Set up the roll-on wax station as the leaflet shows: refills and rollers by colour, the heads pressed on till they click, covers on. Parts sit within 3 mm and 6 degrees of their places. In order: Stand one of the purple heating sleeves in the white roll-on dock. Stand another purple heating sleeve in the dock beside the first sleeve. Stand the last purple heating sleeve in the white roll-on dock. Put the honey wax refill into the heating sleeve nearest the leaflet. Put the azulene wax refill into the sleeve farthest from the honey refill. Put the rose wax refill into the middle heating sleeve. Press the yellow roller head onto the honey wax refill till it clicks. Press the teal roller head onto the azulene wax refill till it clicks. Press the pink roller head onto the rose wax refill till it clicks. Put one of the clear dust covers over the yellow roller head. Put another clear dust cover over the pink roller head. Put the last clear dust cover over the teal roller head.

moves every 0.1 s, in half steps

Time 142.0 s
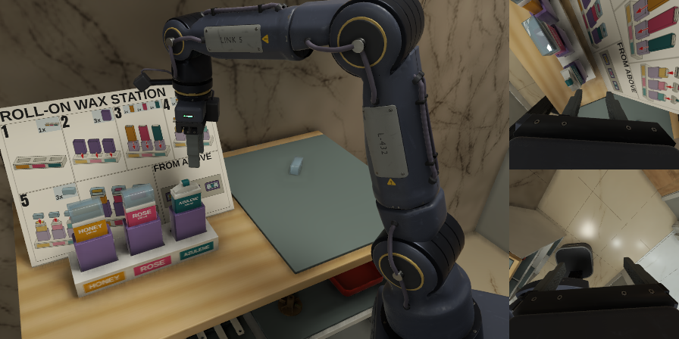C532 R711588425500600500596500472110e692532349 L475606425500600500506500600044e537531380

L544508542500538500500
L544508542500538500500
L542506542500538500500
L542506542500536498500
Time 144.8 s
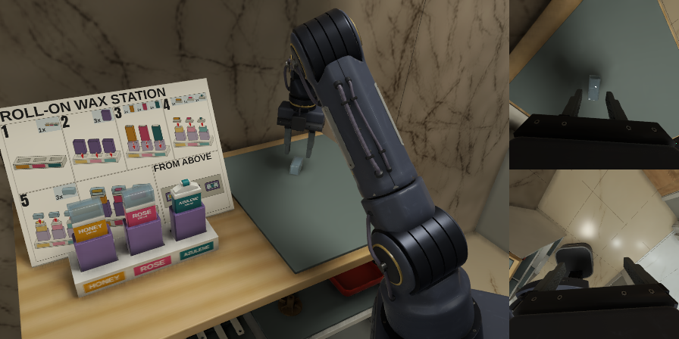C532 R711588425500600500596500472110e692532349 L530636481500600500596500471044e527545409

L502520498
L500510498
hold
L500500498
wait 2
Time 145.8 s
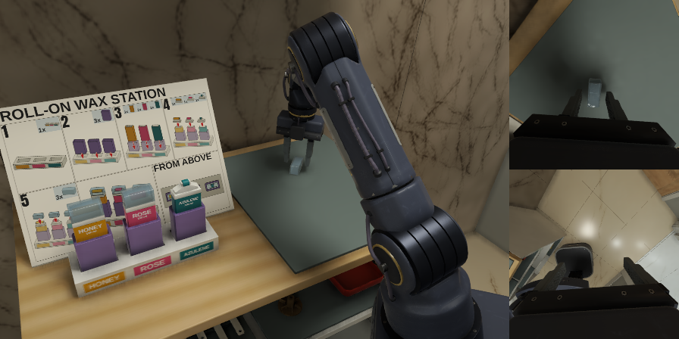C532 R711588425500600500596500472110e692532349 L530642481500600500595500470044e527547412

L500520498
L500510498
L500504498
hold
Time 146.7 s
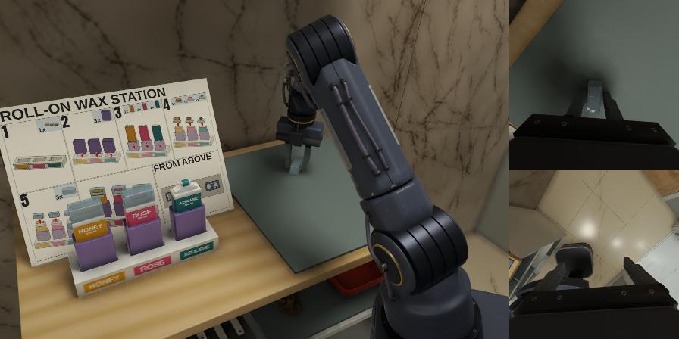C532 R711588425500600500596500472110e692532349 L530645481500600500595500470034e526549413

L502498498500500500473
hold
hold
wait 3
L498490496
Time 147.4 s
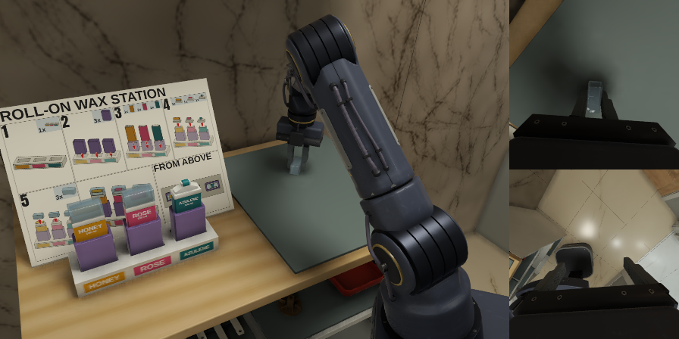C532 R711588425500600500596500472110e692532349 L530645481500600499595500470023e526549413

L494478490
L481460477502502500500
L468448460500506500500
L453442440500514500500
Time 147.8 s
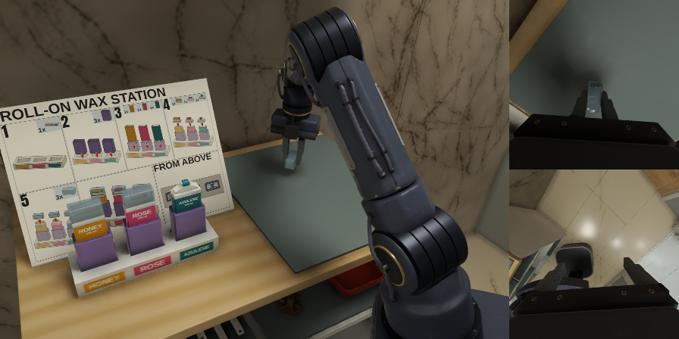C532 R711588425500600500596500472110e692532349 L525637475500600500595500467023e527544406

L442444427500522500500
L436446419500526498500
L436450419498528500500
L436452421498528500500
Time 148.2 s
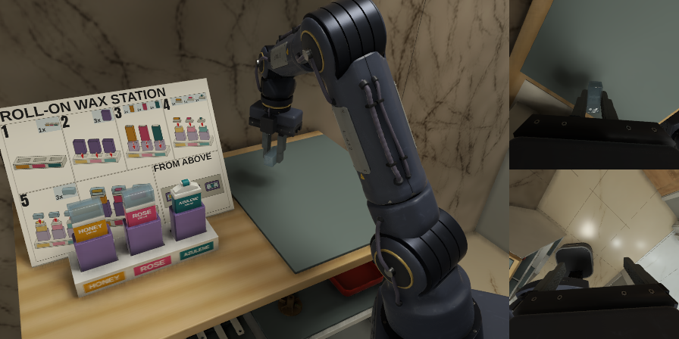C532 R711588425500600500596500472110e692532349 L512626460500600500587500450023e529537391

L436452421500528500500
L434452419500528500500
L436452419500528500500
L436452421500526500500
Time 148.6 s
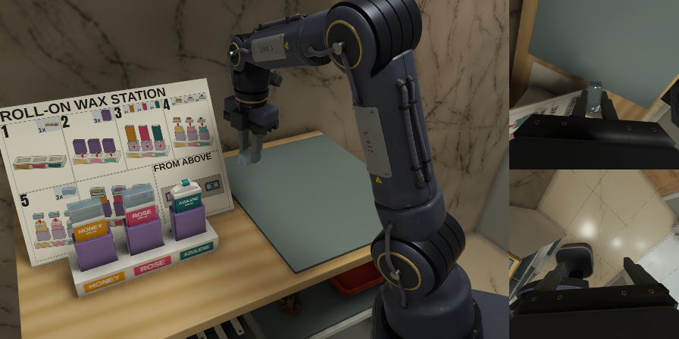C532 R711588425500600500596500472110e692532349 L499617445500600500576500435023e536532381

L436452421500528500500
L436454421498528500500
L434452419498528500500
L434454419500528500500
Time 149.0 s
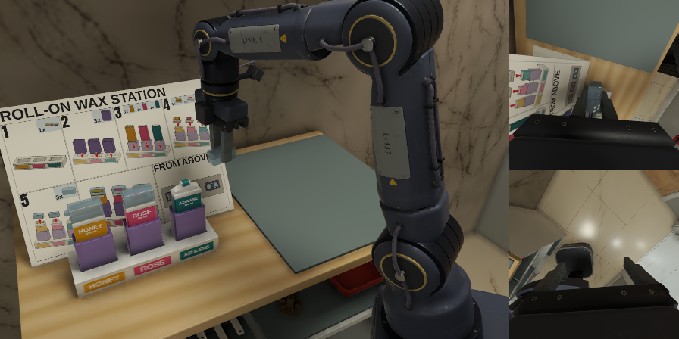C532 R711588425500600500596500472110e692532349 L484606427501600500560500420023e540530377

L436460419500526500500
L440472425500522502500
L449488434500514502500
L464508454500508500500
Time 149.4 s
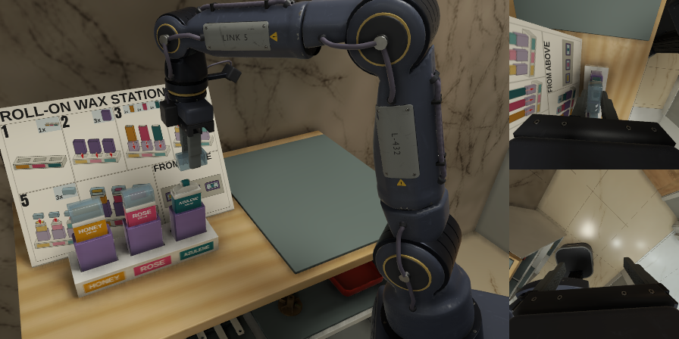C532 R711588425500600500596500472110e692532349 L472602412500600500549500413023e541530377

L479524471
L491520488
hold
hold
hold
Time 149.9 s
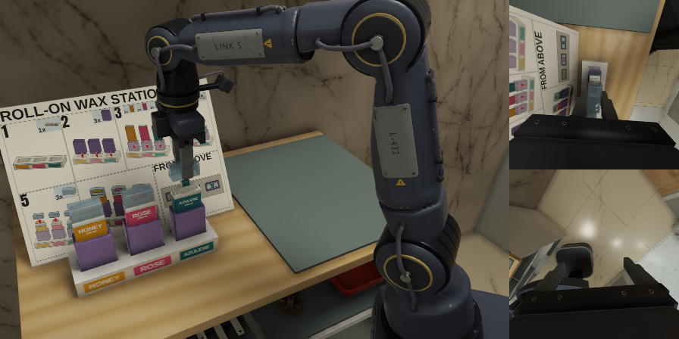C532 R711588425500600500596500472110e692532349 L470605410500600500548500412023e539530378

hold
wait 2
L500506498
L498514498
L498520498502500496500
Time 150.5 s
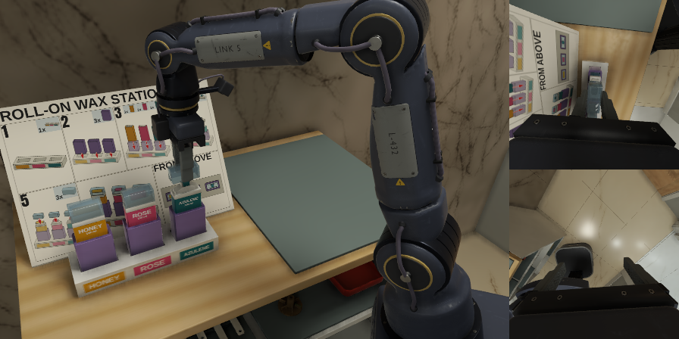C532 R711588425500600500596500472110e692532349 L470607410501600500548500412023e539531378

L498522496504500492500
L498522496505500490500
L500520496508500492500
L504512500504500494500
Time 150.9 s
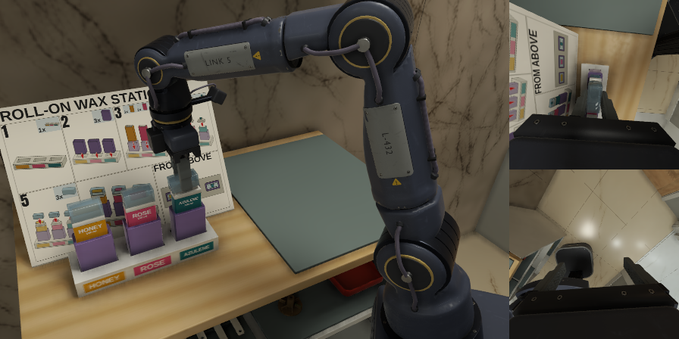C532 R711588425500600500596500472110e692532349 L469612410507600504548500412023e535532380

L506504500500500498500
L504502500496500508500
L502504500493500516500
L500504500
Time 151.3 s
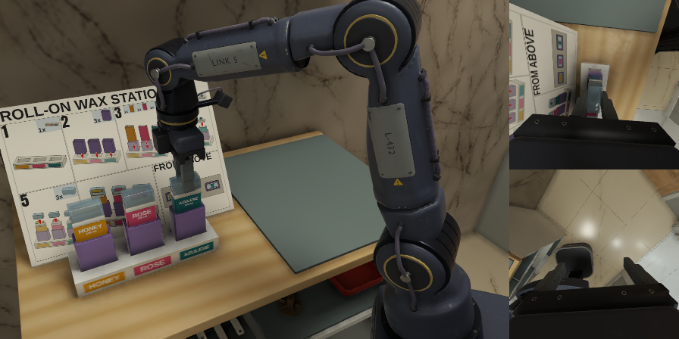C532 R711588425500600500596500472110e692532349 L470613411501600501548500412023e537531379

L500502498496500504500
hold
L500502496500500500500
hold
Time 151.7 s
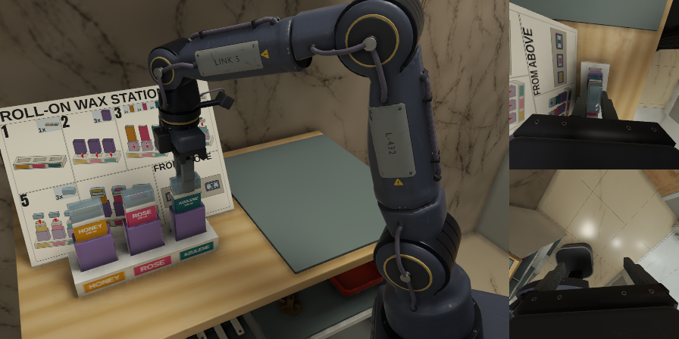C532 R711588425500600500596500472110e692532349 L470613410500600500548500412023e537531379

hold
L500502498500500500521
hold
hold
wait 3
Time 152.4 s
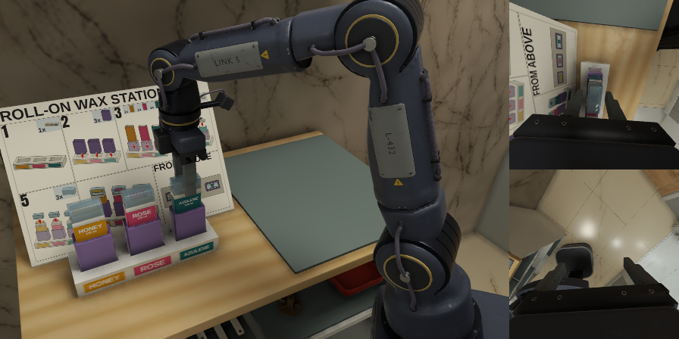C532 R711588425500600500596500472110e692532349 L470613410500600500548500412044e537531379

hold
hold
L500488498
L500470498
L496446492
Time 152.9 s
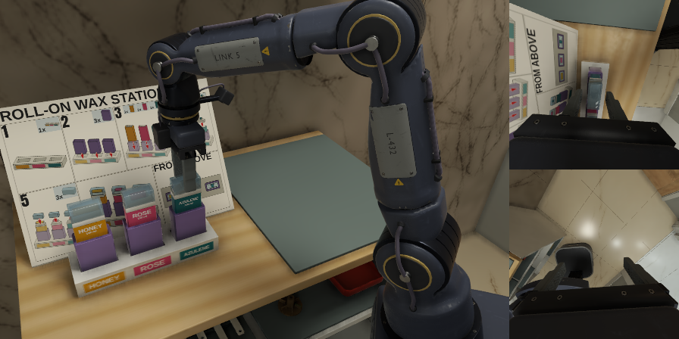C532 R711588425500600500596500472110e692532349 L470611410500600500548500412044e538531379

L489426487
L475424471
L456440452
L445462443500500500540
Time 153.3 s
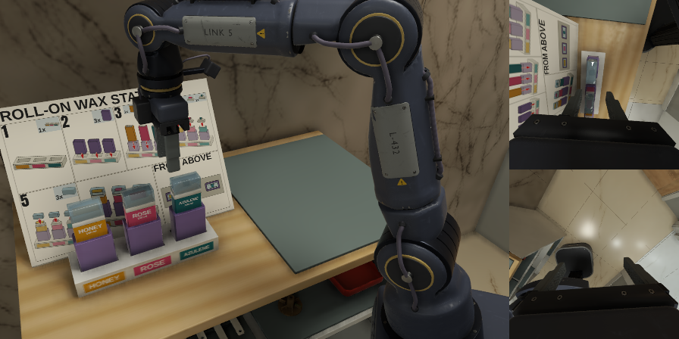C532 R711588425500600500596500472110e692532349 L463595403500600500548500412044e538531379

L447476445500500500540
L458482454500500500540
L470488467500500500540
L481492477500500500540
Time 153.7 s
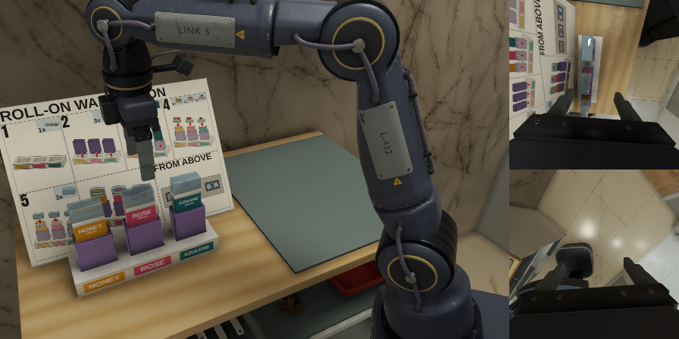C532 R711588425500600500596500472110e692532349 L454592395500600500548500412084e532534382

L489496487500500500533
L496496492
hold
hold
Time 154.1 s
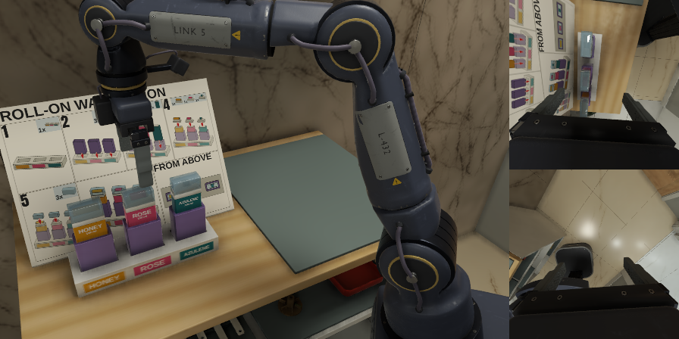C532 R711588425500600500596500472110e692532349 L453592394500600500548500412110e531534382

hold
hold
hold
hold
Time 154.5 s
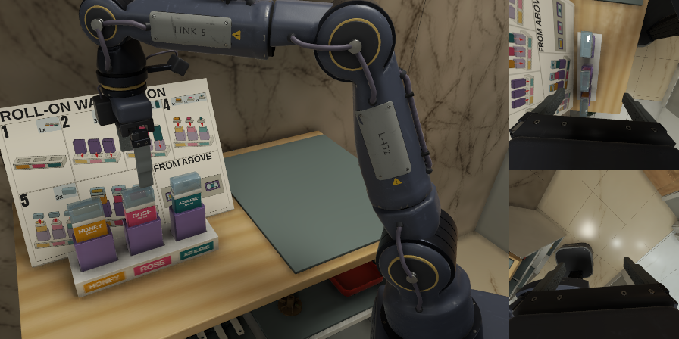C532 R711588425500600500596500472110e692532349 L453592394500600500548500412110e531534382

hold
hold
hold
hold
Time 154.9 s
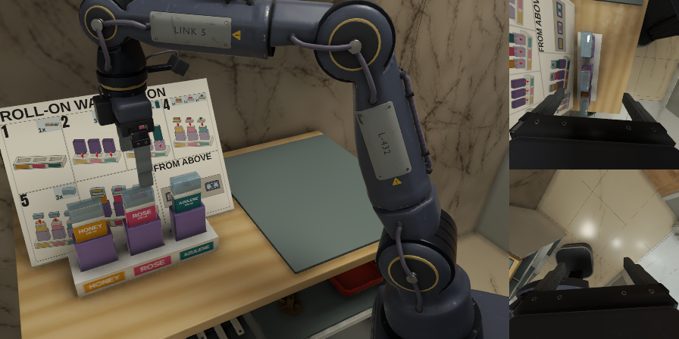C532 R711588425500600500596500472110e692532349 L453592394500600500548500412110e531534382

done
